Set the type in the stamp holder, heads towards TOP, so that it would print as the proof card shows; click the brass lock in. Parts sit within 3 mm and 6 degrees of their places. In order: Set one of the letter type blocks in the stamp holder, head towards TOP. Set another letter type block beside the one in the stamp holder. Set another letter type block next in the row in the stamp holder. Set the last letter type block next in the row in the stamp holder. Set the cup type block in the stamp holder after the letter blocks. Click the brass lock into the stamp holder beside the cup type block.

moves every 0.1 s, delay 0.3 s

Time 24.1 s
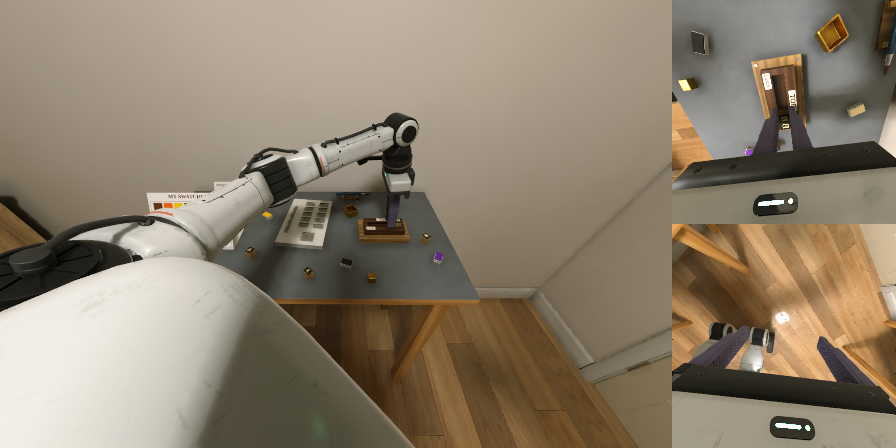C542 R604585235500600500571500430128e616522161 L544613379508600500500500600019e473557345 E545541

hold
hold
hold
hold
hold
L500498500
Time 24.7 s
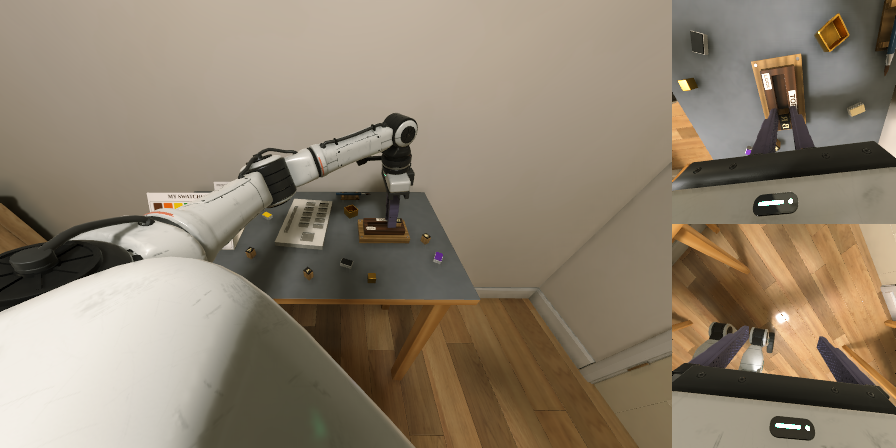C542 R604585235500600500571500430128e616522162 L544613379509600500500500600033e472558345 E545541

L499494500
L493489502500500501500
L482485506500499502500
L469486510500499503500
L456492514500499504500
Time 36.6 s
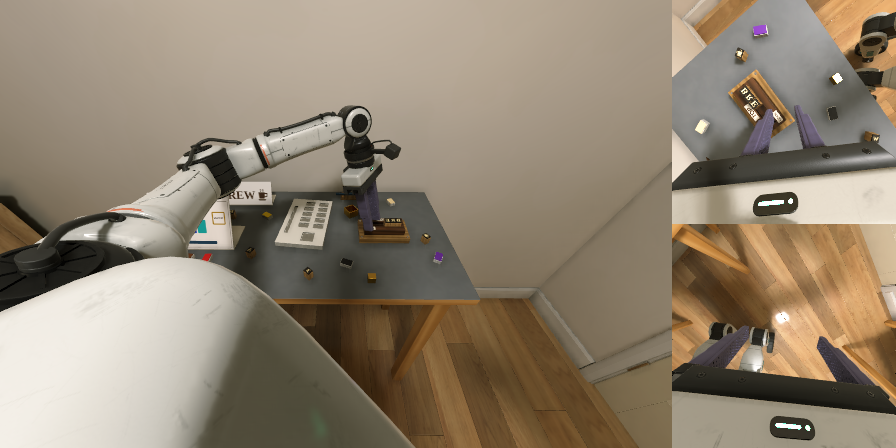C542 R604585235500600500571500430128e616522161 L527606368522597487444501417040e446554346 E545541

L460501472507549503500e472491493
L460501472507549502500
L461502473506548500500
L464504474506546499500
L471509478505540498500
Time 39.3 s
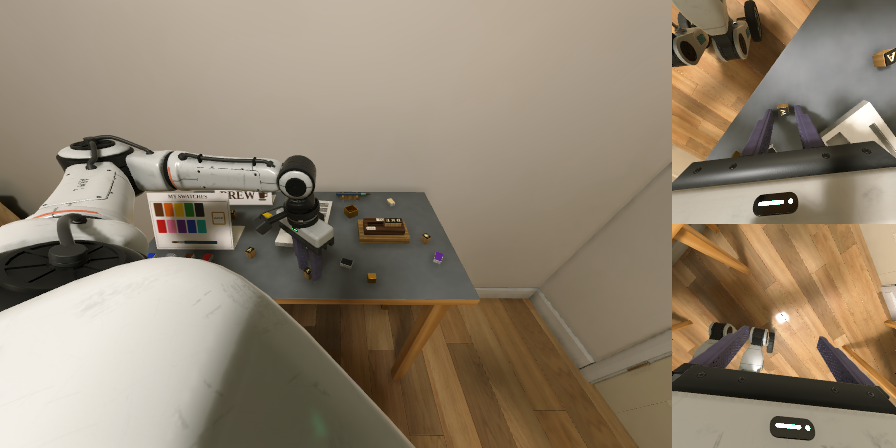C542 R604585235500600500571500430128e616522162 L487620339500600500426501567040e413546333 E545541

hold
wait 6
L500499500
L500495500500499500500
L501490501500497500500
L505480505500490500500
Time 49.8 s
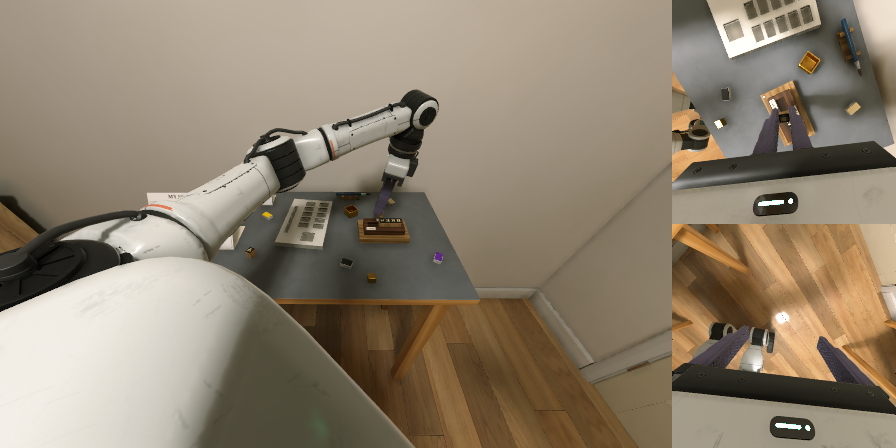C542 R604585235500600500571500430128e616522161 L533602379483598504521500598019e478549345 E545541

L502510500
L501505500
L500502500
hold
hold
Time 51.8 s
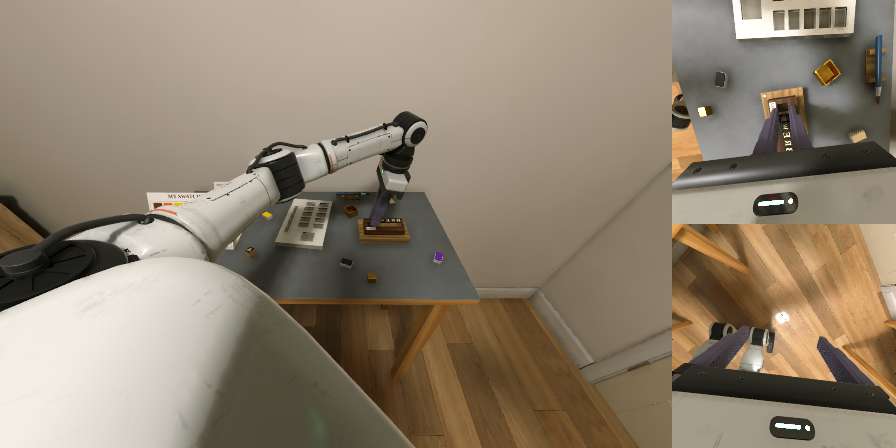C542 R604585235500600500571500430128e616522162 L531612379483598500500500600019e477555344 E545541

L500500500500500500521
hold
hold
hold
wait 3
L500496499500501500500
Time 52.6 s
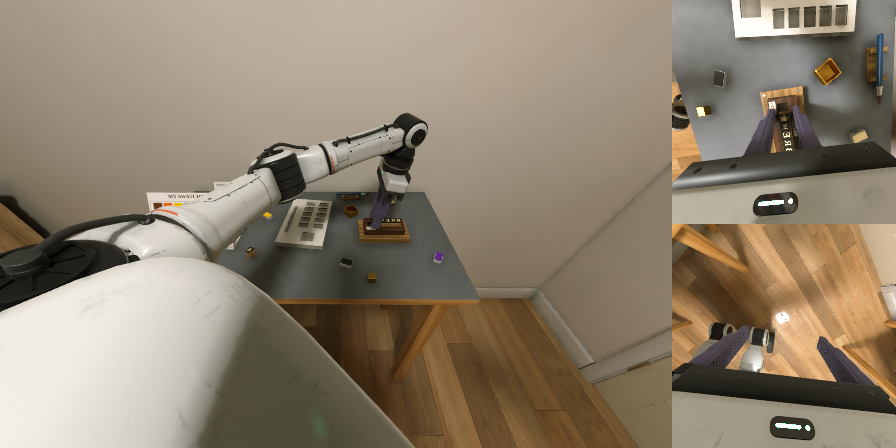C542 R604585235500600500571500430128e616522162 L532613379483598500500500600040e478555344 E545541

L500491497500504500500
L499486490500512498500
L497485480500522497500
L496489469499533497500e471495506
L495495459498542496500e467492506
L494499453496547496500e468499503
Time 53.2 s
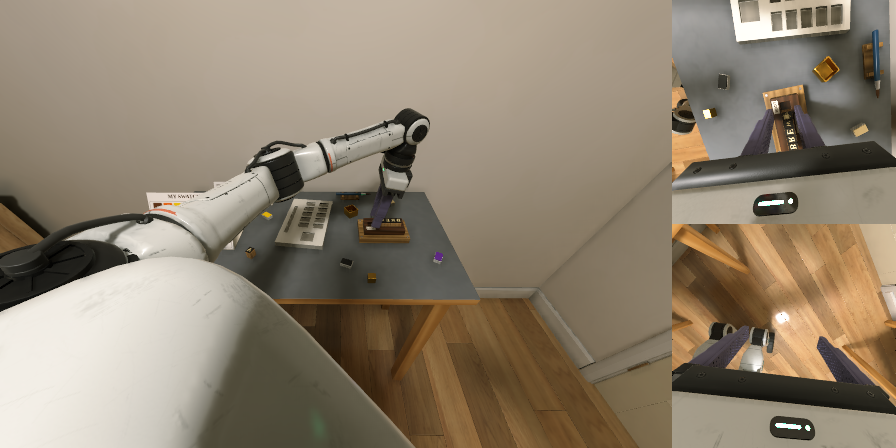C542 R604585235500600500571500430128e615522161 L532609377484599502509500600040e475554345 E545541

L493501450495548497500e475502501
L494502450495548498500
L494503451494547498500
L494507458494541499500
L495511467495533500500
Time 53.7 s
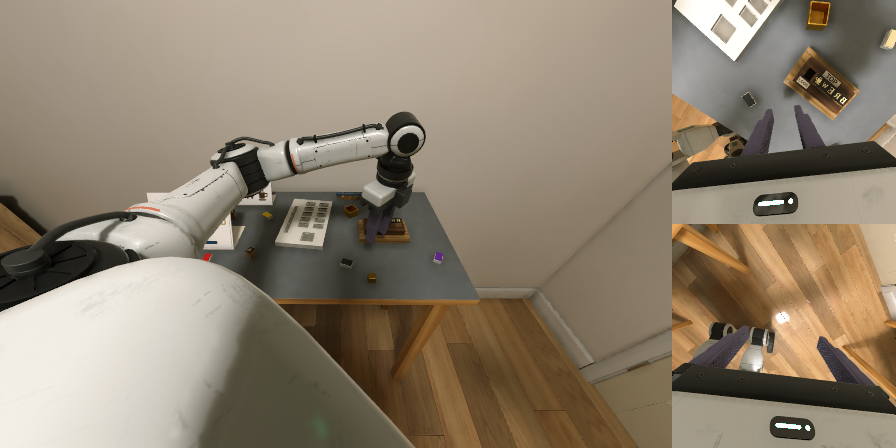C542 R604585236500600500571500430128e616523162 L529606355495600507577499564040e459553347 E545541

L498512480497521500500
L499510491498510500500
L499506497499504501500
hold
hold
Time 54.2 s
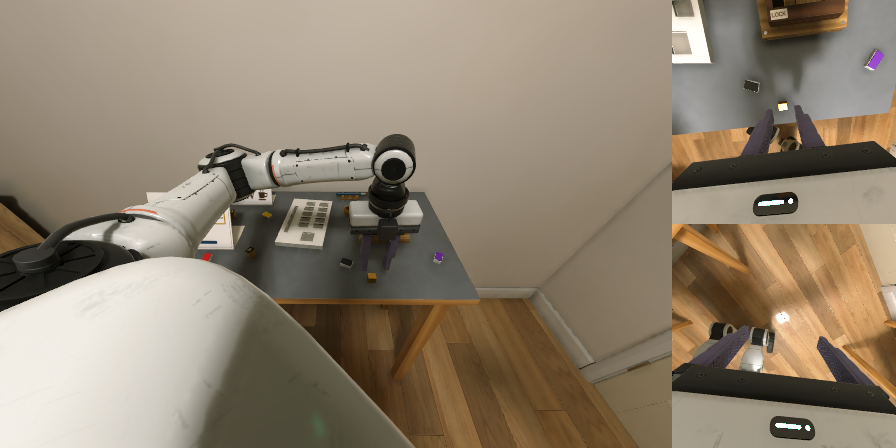C542 R604585236500600500571500430128e616522162 L527610335500600501600500501040e454556346 E545541

hold
hold
L501504500
L500509500
L499515501
L499518501500499499500
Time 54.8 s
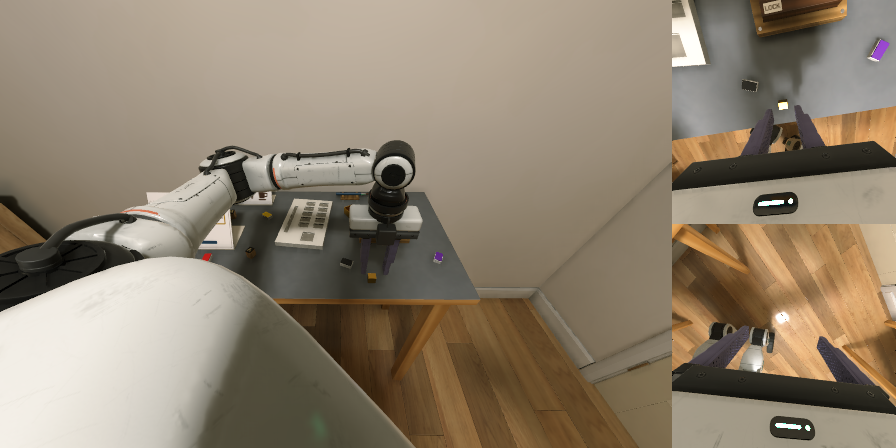C542 R604585235500600500571500430128e616522162 L526612334499600500600501498040e454557346 E545541

L500516501
L499511500
L500505500
hold
hold
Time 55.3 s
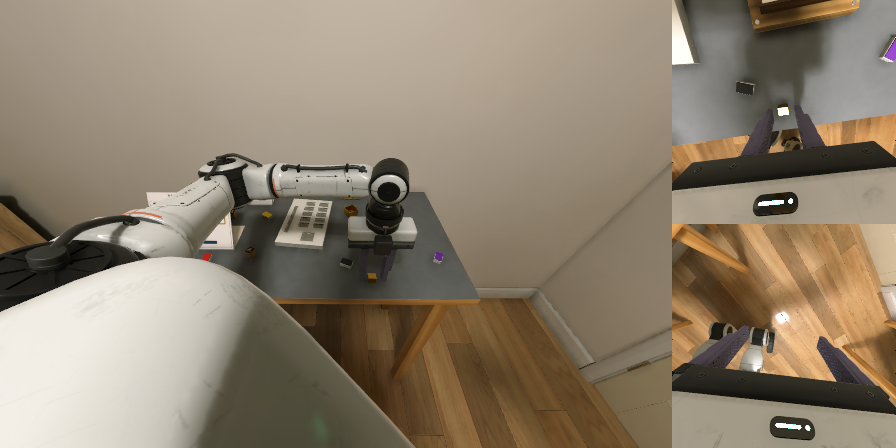C542 R604585235500600500571500430128e616522161 L526619334500600500600500499040e452560345 E545541

L500500500500500500460
hold
hold
hold
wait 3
L500495500500501500500
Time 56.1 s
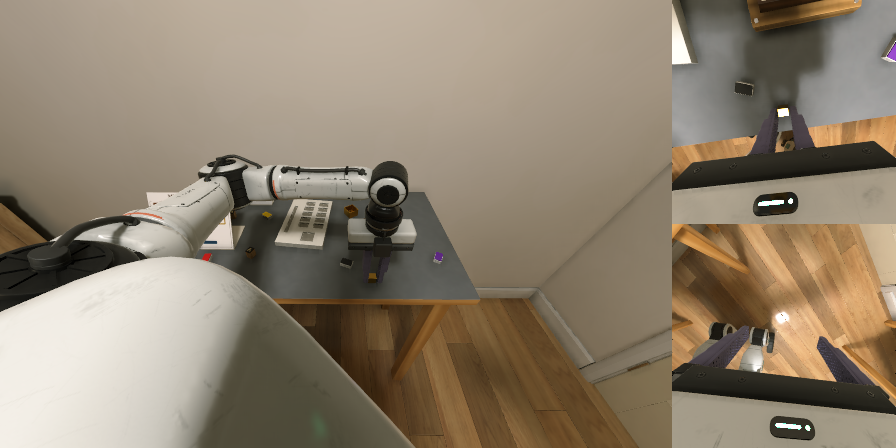C542 R604585235500600500571500430128e616522162 L526620334500600500600500499019e452560345 E545541

L499489502500503500500
L500479508500510500500
L500470515500520500500e501484503
L500466526500531501500e501480504
L500467535500540501500
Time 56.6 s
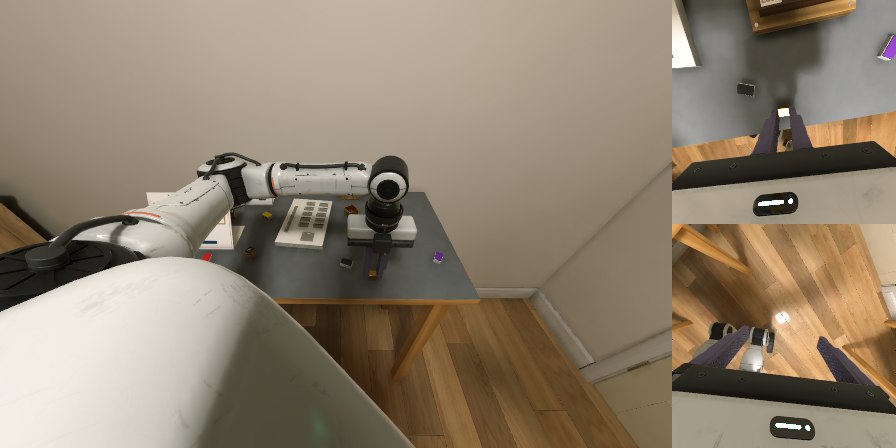C542 R604585235500600500571500430128e616522162 L526615336500600500600500491019e452558346 E545541

L500475543500545500500
L500484549500547500500e504486502
L500494552501547500500e506483502
L501501552501546500500e509489501
L501508546502541499500e511497501
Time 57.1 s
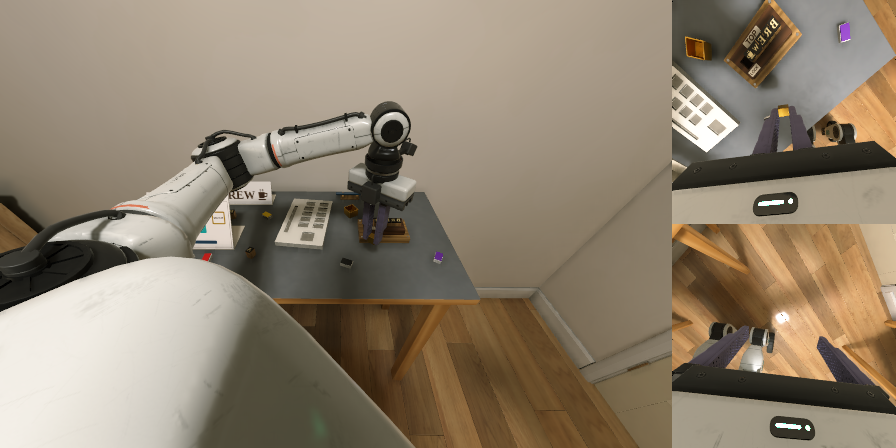C542 R604584236500600500571500430128e616522162 L526601353500600499573499432019e453550347 E545541

L502514537502534499500e509502500
L502517523502523500500
L503518511501513500500
L503514504
L502508502
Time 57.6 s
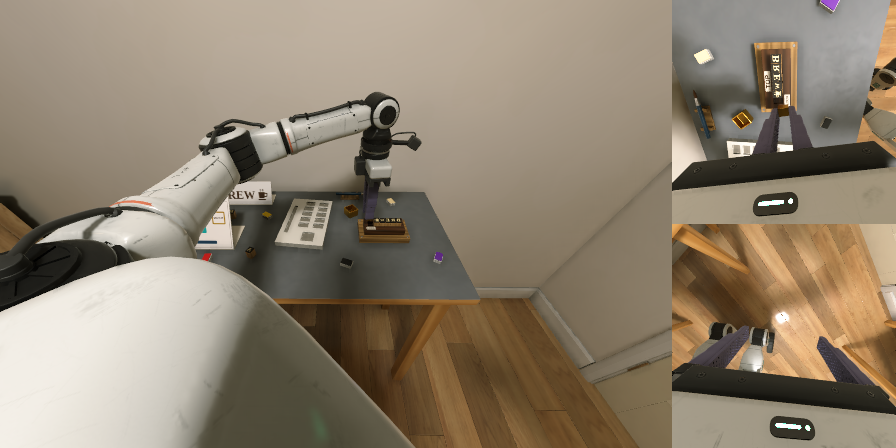C542 R604585235500600500571500430128e616522161 L526604377500600499508499400019e458546347 E545541

L501504500
hold
hold
hold
hold
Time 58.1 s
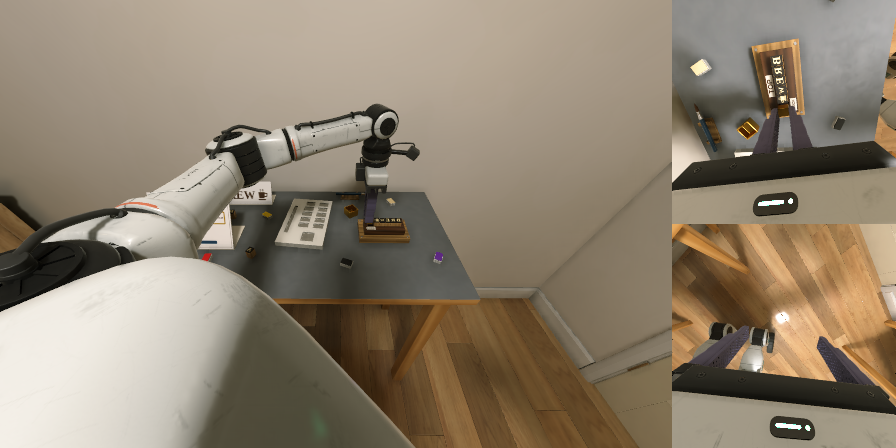C542 R604585235500600500571500430128e616522162 L527609379500600500501500400019e459548347 E545541

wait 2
L501500500500501500500
L503502500
L504503501
L502504501
L500505500
L500505500
L499505501
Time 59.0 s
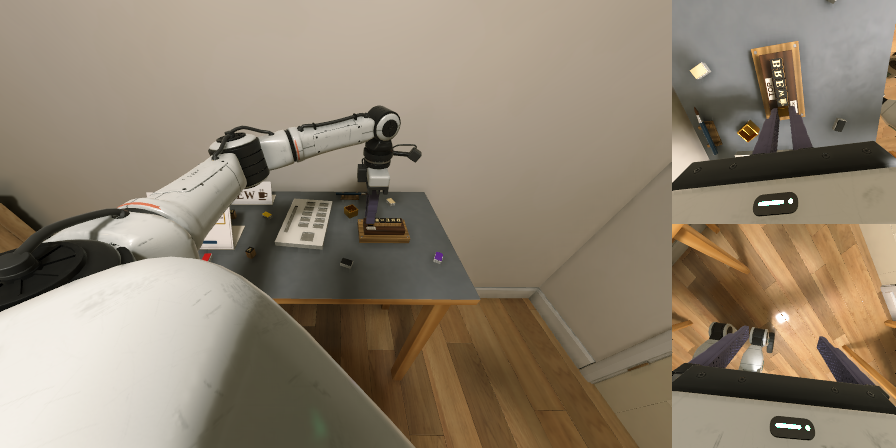C542 R604585235500600500571500430128e616522162 L528610379500600500500500400019e461549347 E545541

L500505501
L500504500
hold
hold
L500503500
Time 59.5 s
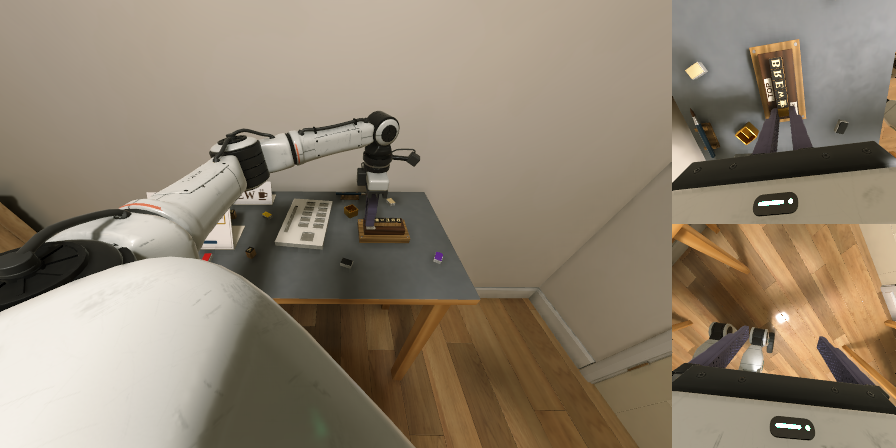C542 R604585236500600500571500430128e616522162 L528613379500600500500500400019e461550347 E545541

L500506500
L500509500
L500511500
L500514500
L500515501
L500516501
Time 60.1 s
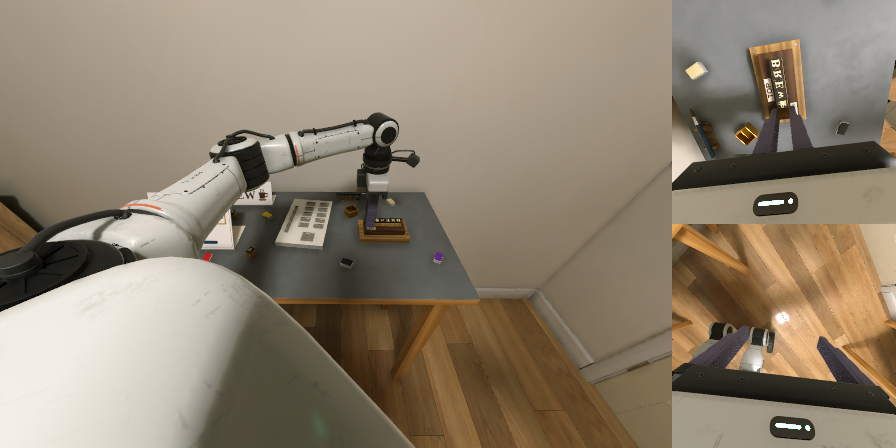C542 R604585236500600500571500430128e616523162 L528613380500600500500500400019e461550348 E545541

hold
hold
L500508501
L500502501
L501499501
L501497501
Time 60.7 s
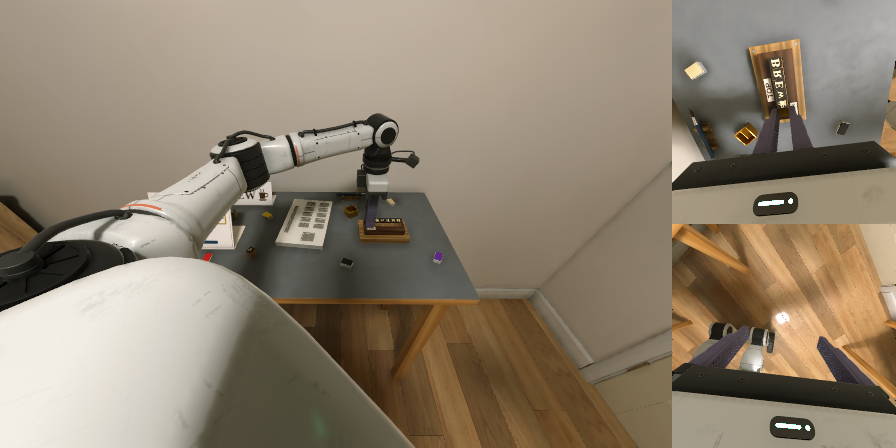C542 R604585236500600500571500430128e616523162 L528613380500600500500500400019e461551348 E545541

L501496501
L501497500501501500500
hold
hold
hold
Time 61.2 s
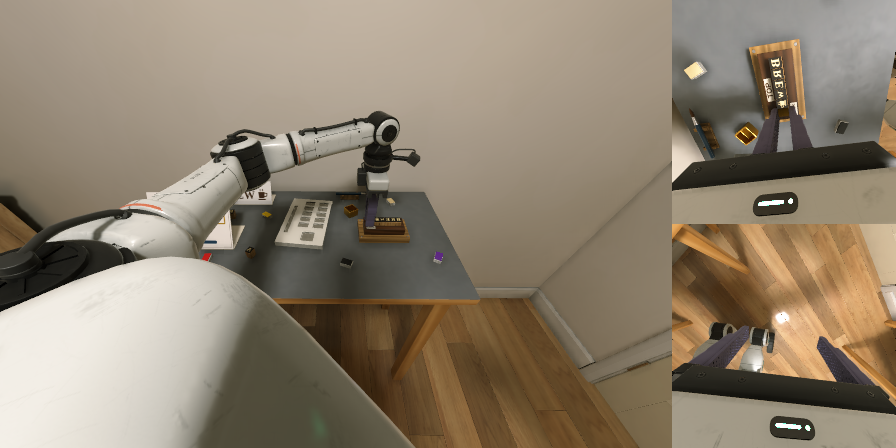C542 R604584235500600500571500430128e616522161 L528613379499600499500499400019e461550347 E545541

L500500501
L500502501
hold
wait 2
L500500500500500500500
hold
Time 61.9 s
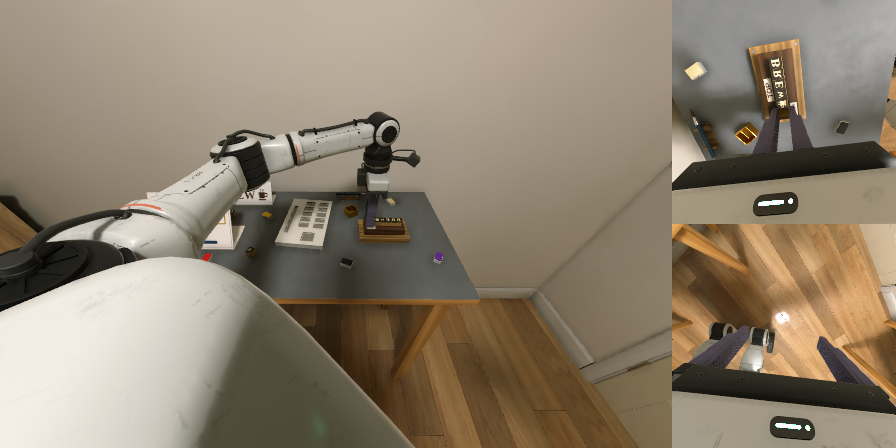C542 R604585236500600500571500430128e616522162 L528613379500600500500500400019e461550347 E545541

hold
hold
L500500500500500500526
hold
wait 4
L500499500
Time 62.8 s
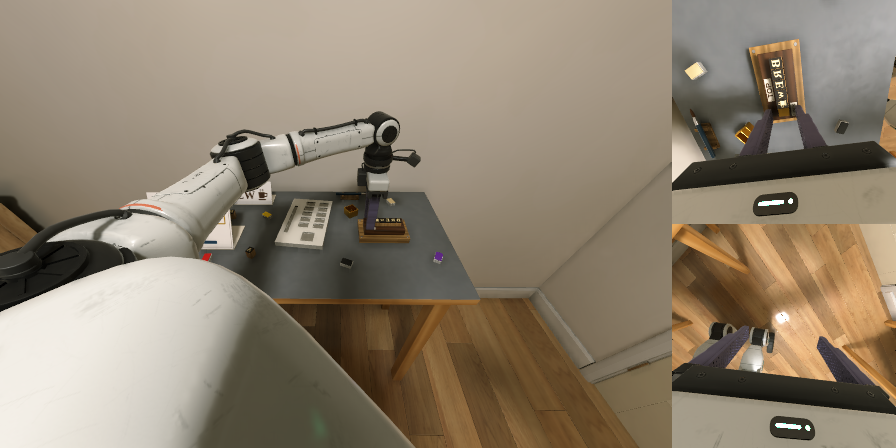C542 R604585236500600500571500430128e616522162 L528613379499600500500500400045e461550347 E545541

L500496500
L500490500
L499481498
L497471496
L495465492
L493463490
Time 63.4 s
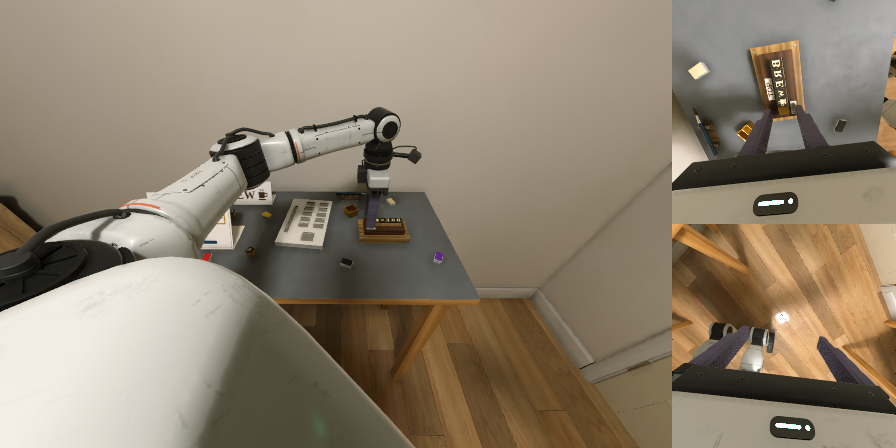C542 R604585235500600500571500430128e616522161 L528610379499600500500500400045e461549347 E545541

L493464490500500500500
L494470491
L496480493
L498489496
L499495498
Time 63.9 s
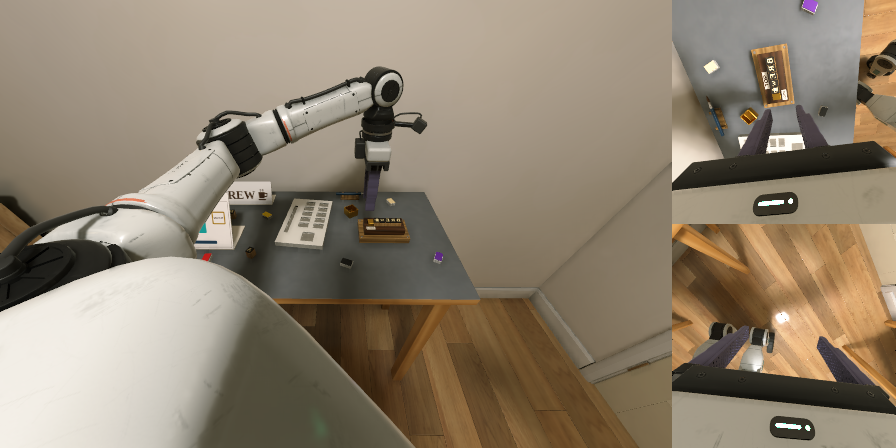C542 R604585236500600500571500430128e616522162 L525590374500600500500500400045e458543348 E545541

hold
hold
hold
hold
hold
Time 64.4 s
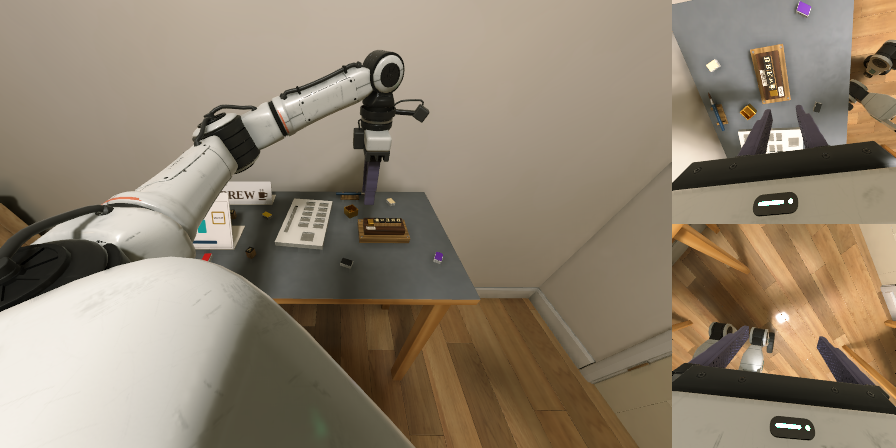C542 R604585236500600500571500430128e616522162 L524586373500600500500500400045e457541348 E545541

hold
hold
hold
hold
hold
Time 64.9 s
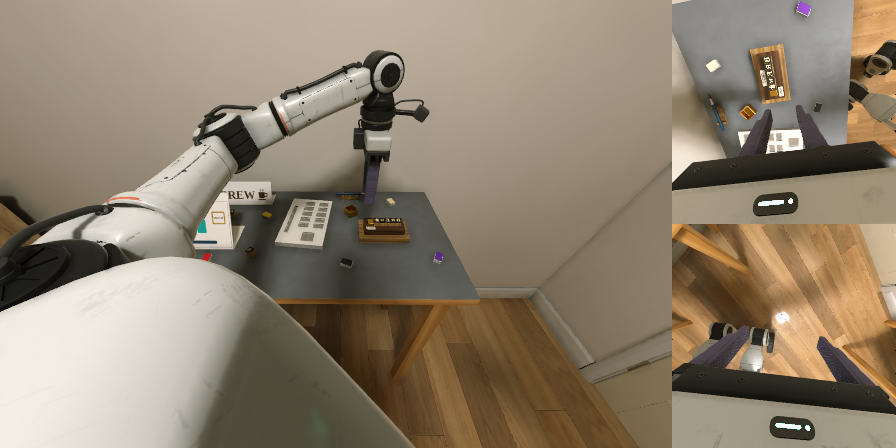C542 R604585236500600500571500430128e616522162 L524586373500600500500500400045e457541348 E545541

done
